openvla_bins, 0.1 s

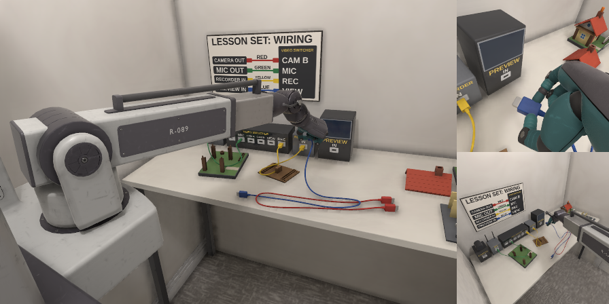R 284 -40 1102, 1 60 80, 100 -2 1, 0, tips 17 33 105, 19 63 104, 7 33 70, -8 29 64, -17 31 56. Base. Camera 596, -8 -90 -43

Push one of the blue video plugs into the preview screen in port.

140 134 134 127 139 135 0 128 128 128 128 128 128 128 128 128 128 128 128 128 128 128 128 128 128
